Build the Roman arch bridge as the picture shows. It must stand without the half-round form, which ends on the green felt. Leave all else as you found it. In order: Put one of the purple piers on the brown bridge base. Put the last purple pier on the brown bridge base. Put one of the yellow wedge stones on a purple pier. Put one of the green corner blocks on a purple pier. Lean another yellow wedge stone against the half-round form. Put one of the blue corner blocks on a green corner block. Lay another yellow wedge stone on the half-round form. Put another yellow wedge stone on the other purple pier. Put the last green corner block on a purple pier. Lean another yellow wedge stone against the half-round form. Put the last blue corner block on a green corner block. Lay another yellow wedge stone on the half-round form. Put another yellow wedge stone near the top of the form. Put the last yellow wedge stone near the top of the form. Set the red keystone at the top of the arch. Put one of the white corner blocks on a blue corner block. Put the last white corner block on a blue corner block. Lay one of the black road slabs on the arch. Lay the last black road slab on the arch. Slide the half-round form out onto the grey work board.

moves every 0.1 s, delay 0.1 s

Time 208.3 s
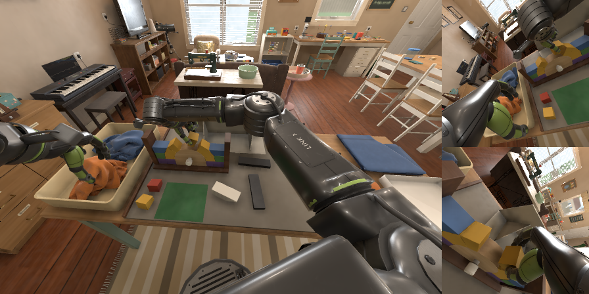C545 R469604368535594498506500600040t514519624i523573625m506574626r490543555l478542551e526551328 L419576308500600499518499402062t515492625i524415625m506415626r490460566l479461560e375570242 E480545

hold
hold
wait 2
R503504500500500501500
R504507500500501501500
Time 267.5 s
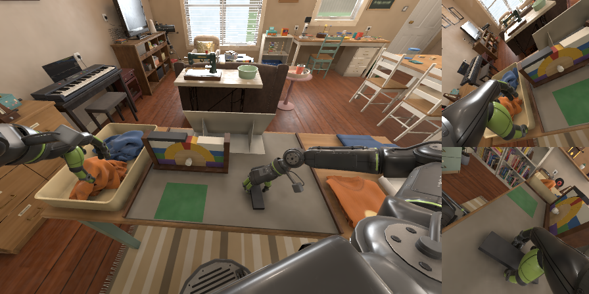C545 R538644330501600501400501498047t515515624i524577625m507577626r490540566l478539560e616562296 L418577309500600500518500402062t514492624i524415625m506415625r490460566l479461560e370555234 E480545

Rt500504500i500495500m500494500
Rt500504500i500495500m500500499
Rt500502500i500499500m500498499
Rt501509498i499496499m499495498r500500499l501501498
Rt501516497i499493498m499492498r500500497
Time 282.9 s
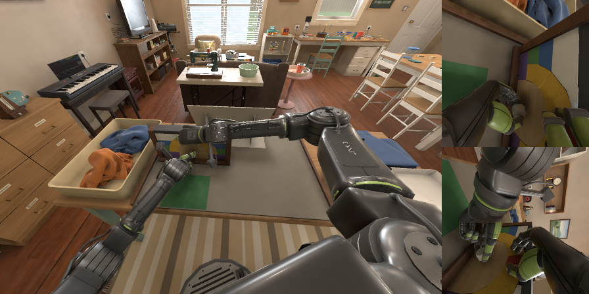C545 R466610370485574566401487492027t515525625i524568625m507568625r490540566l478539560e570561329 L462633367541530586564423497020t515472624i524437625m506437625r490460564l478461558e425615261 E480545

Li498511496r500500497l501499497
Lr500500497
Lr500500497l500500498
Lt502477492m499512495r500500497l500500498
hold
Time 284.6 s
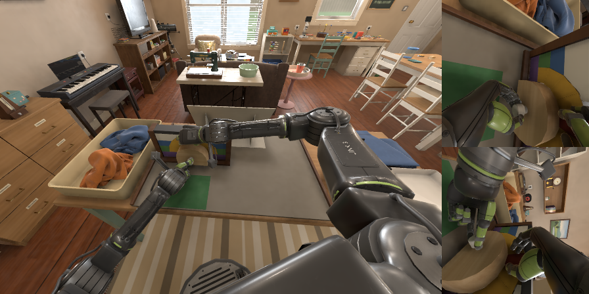C545 R466610370485574566401487492027t515525625i524568625m507568625r490540566l478539560e570561329 L461633355541531586564423497019t516471624i524437625m506437625r490457556l478458551e421619252 E480545

L498498478t502470488e503510483
L498498474e509514478
L499499472500499499500e509514476
L499498473e509512476
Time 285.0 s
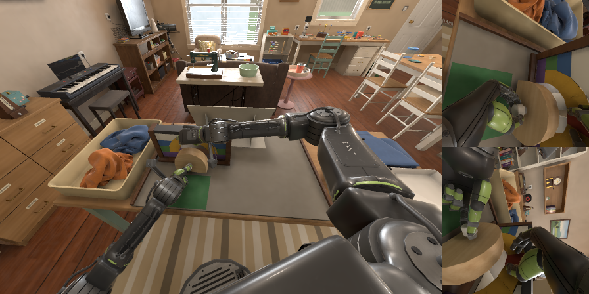C545 R466610370485574566401487492027t515525625i524568625m507568625r490540566l478539560e570561329 L461632346541531586564423497019t515471624i524437625m505437625r490457556l478458551e422624244 E480545

L498499474e510511475
L498498474e511510474
L498499474e511509474
L498500475e506507476
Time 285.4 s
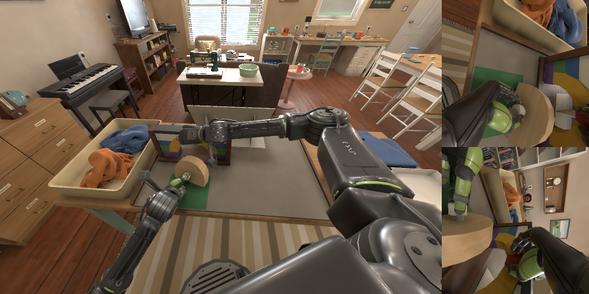C545 R466610370485574566401487492027t515525625i524568625m507568625r490540566l478539560e570561330 L460632335541531586564423498018t515471624i524438625m505437625r490457556l478458551e426629232 E480545

L498500478e507505479
L499500482e510505482
L499501488e508503488
L500501492
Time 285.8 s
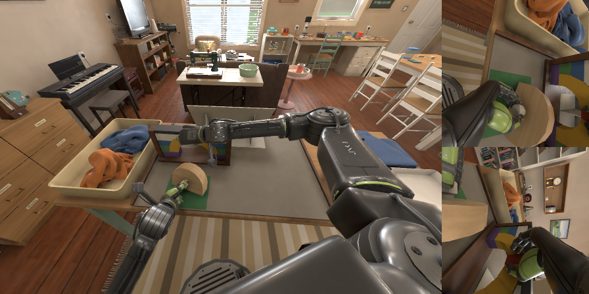C545 R466610370485574566401487492027t515525625i524568625m507568625r490540566l478539560e570562330 L459631325541531586564423498018t515471624i524438625m505437625r490457556l478458551e430632222 E480545

hold
hold
hold
R500501500 L500503499
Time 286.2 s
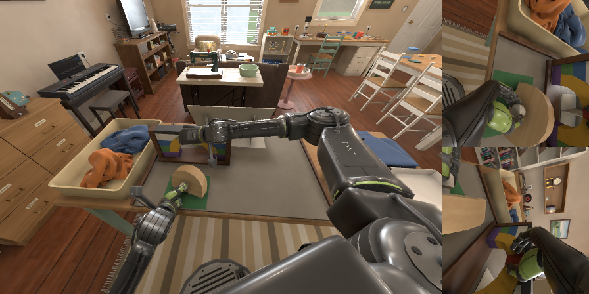C545 R466610370485574566401487492027t515525625i524568625m507568625r490540566l478539560e570561330 L459632323541531586564423498018t515471624i524438625m505437625r490457556l478458551e430632220 E480545

R500501501 L501505498
R500501501 L502507498
R500500501 L503509498501500500500
R500501501 L502511498
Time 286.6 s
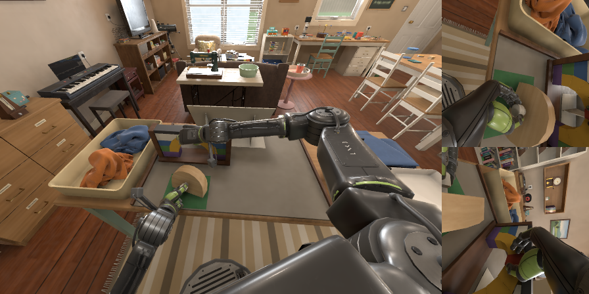C545 R466610371485574566401487492027t515525625i524568625m507568625r490540566l478539560e569561330 L460633323541531586564423497018t515471624i524438625m505437625r490457556l478458551e431632219 E480545

Rt499500499 L500511499
R500501500 L500509499
L500507499i497515494m500518491
hold
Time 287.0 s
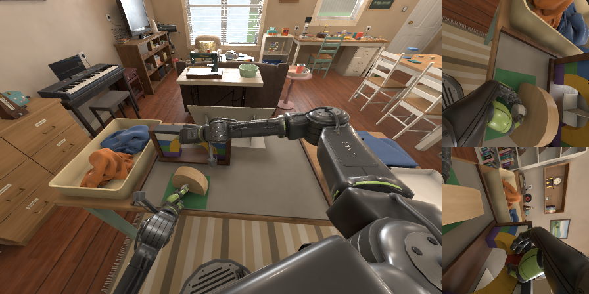C545 R466610371485574566401487492027t515526624i524568625m507568625r490540566l478539560e569561330 L460636323541529586564423496018t515470623i524438625m505436626r490457556l478458551e431632217 E480545

hold
Rt500500501m499501501
hold
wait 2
L500500499500500500500
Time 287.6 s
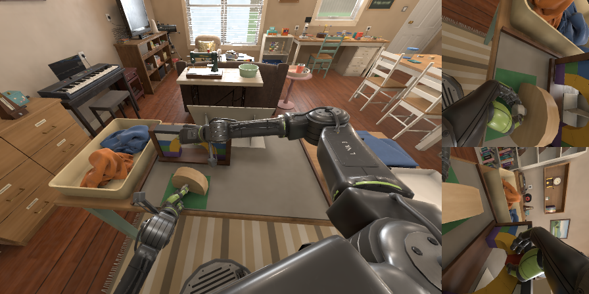C545 R466610371485574566401487492027t515526625i524568625m506568626r490540566l478539560e569561330 L460636323541529586564423496018t515470623i524438625m504437626r490457556l478458551e431632217 E480545

hold
L500502499500500500500
L500502499
Rt500500499 L500500499501500500500t502472489m501519490
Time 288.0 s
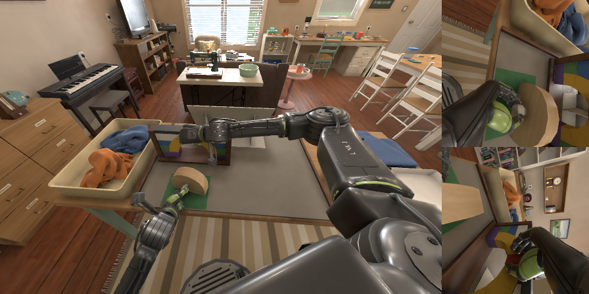C545 R466610371485574566401487492027t515526625i524568625m506568626r490540566l478539560e569561330 L460636323541528587563423495018t515470623i524438625m504437626r490457556l478458551e431632216 E480545

Rm501500499
hold
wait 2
L500500499501500500500
hold
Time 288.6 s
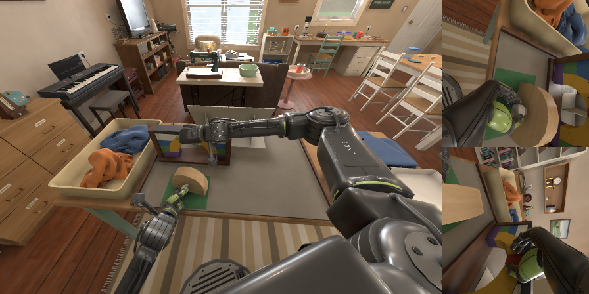C545 R466610371485574566401487492027t515526624i524568625m507568625r490540566l478539560e569561330 L460636323541527587563423494018t515470624i524438625m506437626r490457556l478458551e431632215 E480545

L500501498500500500500
hold
R500499496 L500501499t501483495i498509497m500511495
R499496490 Lt500497499i500502499m500502499
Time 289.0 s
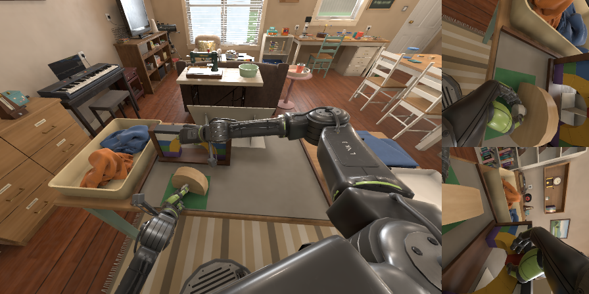C545 R466610371485574566401487492027t515526624i524568625m507568625r490540566l478539560e569561330 L461636323541527587563423494018t515470624i524438625m506437626r490457556l478458551e431632215 E480545

R502490483 Lt500502500i500498500m500498500
R511480477 Lt500503500i500496500m500496500
R523472477t500489500i500511500m500511500 Lt500507500i500492500m500491499r500501501l500501501
R534467481t500482500i500518500m500517500 Lt500516500i500483500m500484498r500503503
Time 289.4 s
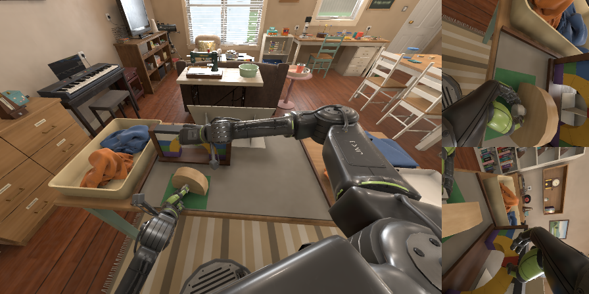C545 R469603363485573566401487492028t515525624i524568625m507569625r490540566l478539560e573560329 L461636323541527587563423494025t515474624i524434625m506432627r490457556l478458551e431632215 E480545

R541466487 Lt500512500i500487500m500484498r500502506l501502505
R543466490t500492500 Lm500493499l501501503
R540469492 L499501496498500501500m501500500r500500503l501502504
R533474493 L498503489496500501500t500500501r500500502l501502503
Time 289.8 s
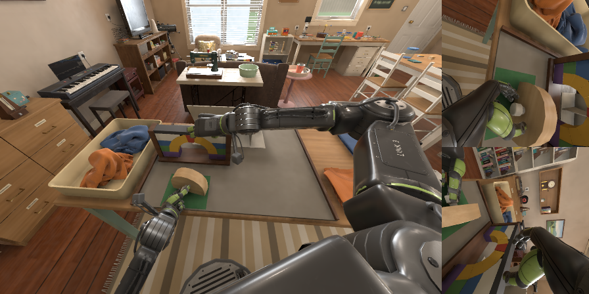C545 R487589358485573566401486492062t515509624i524585625m507585625r490540566l478539560e590551322 L460636323541527587563423494053t515486624i524420625m506417625r490460562l479460555e431632215 E480545

R525480495 L493499483m500502501r500500502e507501486
R516486496 L482488479r500500502l500500502e502500482
R509492497 L471477483500499500500r500500502e487497492
R503497498 L462469498r500500502e476495513
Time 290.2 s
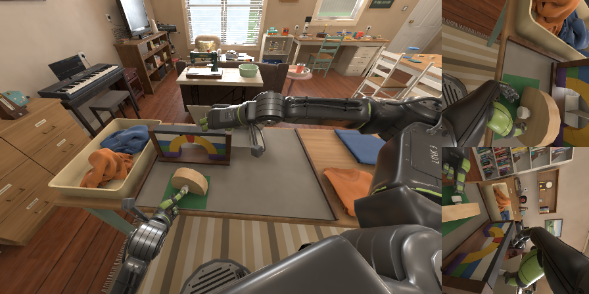C545 R496580357485573566401486492062t515508624i524585625m507585625r490540566l478539560e600547314 L455632315541531586564423497052t515486625i524420625m506420626r490460564l479462558e431632210 E480545

L457464511l500499501e473493529
L458461516e473490536
L462462515e475488536
L468467511
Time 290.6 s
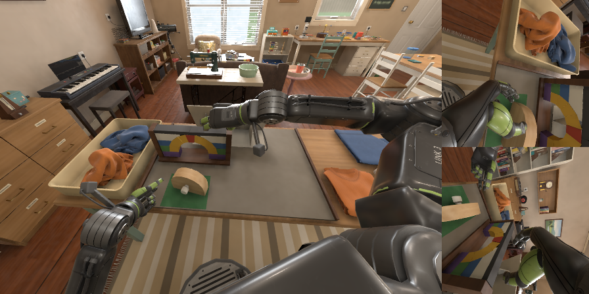C545 R497580356485574566401487492062t515508624i524585625m507585625r490540566l478539560e602546313 L438615320541530586564423497052t515486625i524420625m506420626r490460566l479461559e420629218 E480545

L475474508
L483482505500500501500
L490490502
L495496500
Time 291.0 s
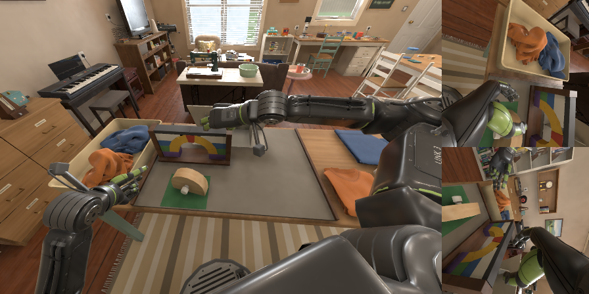C545 R497580356485574566401487492062t515508624i524585625m507585625r490540566l478539560e602546313 L428605323541531586564423497052t515486625i524420625m506420626r490460566l479461559e413625228 E480545

L499500500
hold
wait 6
L500501498
hold
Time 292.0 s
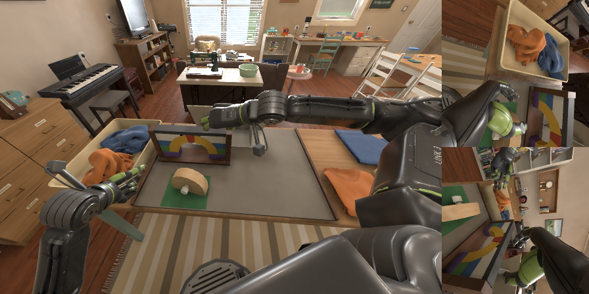C545 R497580356485574566401487492062t515508624i524585625m507585625r490540566l478539560e602546313 L428604323541531586564423497052t515486625i524420625m506420626r490460566l479461559e413625229 E480545

L500501499
hold
hold
hold
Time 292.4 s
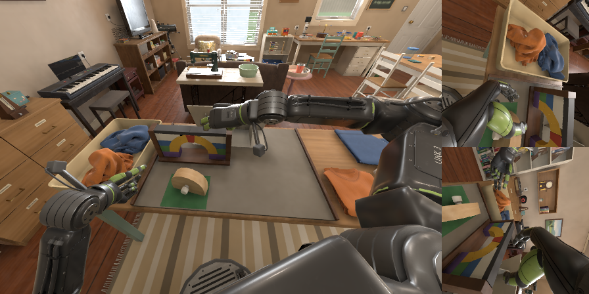C545 R497580356485574566401487492062t515508624i524585625m507585625r490540566l478539560e602546313 L428604323541531586564423497052t515486625i524420625m506420626r490460566l479461559e413625229 E480545

hold
hold
hold
hold
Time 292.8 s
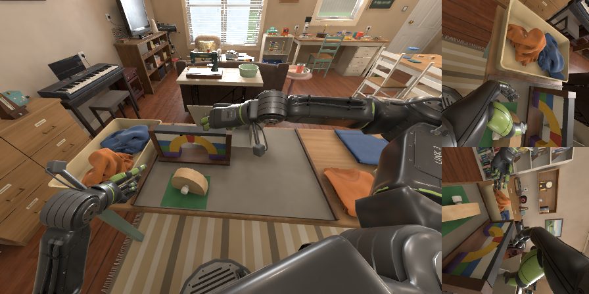C545 R497580356485574566401487492062t515508624i524585625m507585625r490540566l478539560e602546313 L428604323541531586564423497052t515486625i524420625m506420626r490460566l479461559e413625229 E480545

done
